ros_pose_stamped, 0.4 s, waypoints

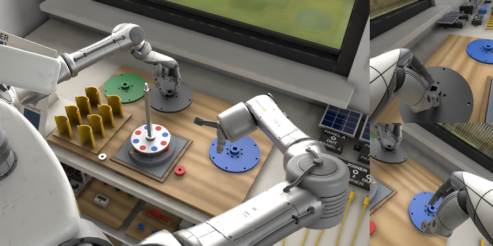R 629 144 141, -10 15 -98, 83 56 0, 23, tips 14 23 134, 17 78 136, 7 47 80, -11 44 71. L 665 454 98, -13 -40 -91, -96 29 0, 14, tips 15 -29 134, 17 -70 135, 7 -48 70, -11 -45 61. Camera 39 -471 1086, 42 56 -72, 80 -60 0
right_pose: {position: {x: 0.6291, y: 0.1444, z: 0.1407}, orientation: {x: -0.467, y: -0.880, z: -0.041, w: 0.078}}
right_gripper: {position: 0.0227}
right_thumb: {thumb_x: 0.0141, thumb_y: 0.0233, thumb_z: 0.1339}
right_index: {index_x: 0.0165, index_y: 0.0778, index_z: 0.1356}
right_middle: {middle_x: 0.0067, middle_y: 0.0466, middle_z: 0.0798}
right_ring: {ring_x: -0.0107, ring_y: 0.0435, ring_z: 0.0712}
left_pose: {position: {x: 0.6654, y: 0.4544, z: 0.0980}, orientation: {x: 0.580, y: -0.786, z: 0.126, w: 0.174}}
left_gripper: {position: 0.0138}
left_thumb: {thumb_x: 0.0150, thumb_y: -0.0288, thumb_z: 0.1341}
left_index: {index_x: 0.0166, index_y: -0.0700, index_z: 0.1354}
left_middle: {middle_x: 0.0073, middle_y: -0.0476, middle_z: 0.0696}
left_ring: {ring_x: -0.0108, ring_y: -0.0451, ring_z: 0.0613}

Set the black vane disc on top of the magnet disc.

right_pose: {position: {x: 0.6290, y: 0.1441, z: 0.1408}, orientation: {x: -0.467, y: -0.880, z: -0.042, w: 0.078}}
right_gripper: {position: 0.0229}
right_thumb: {thumb_x: 0.0138, thumb_y: 0.0235, thumb_z: 0.1338}
right_index: {index_x: 0.0165, index_y: 0.0774, index_z: 0.1356}
right_middle: {middle_x: 0.0072, middle_y: 0.0468, middle_z: 0.0795}
right_ring: {ring_x: -0.0107, ring_y: 0.0435, ring_z: 0.0713}
left_pose: {position: {x: 0.6475, y: 0.4437, z: 0.1998}, orientation: {x: 0.572, y: -0.791, z: 0.125, w: 0.178}}
left_gripper: {position: 0.0004}
left_thumb: {thumb_x: 0.0160, thumb_y: -0.0490, thumb_z: 0.1280}
left_index: {index_x: 0.0195, index_y: -0.0497, index_z: 0.1283}
left_middle: {middle_x: 0.0073, middle_y: -0.0486, middle_z: 0.0675}
left_ring: {ring_x: -0.0108, ring_y: -0.0471, ring_z: 0.0603}
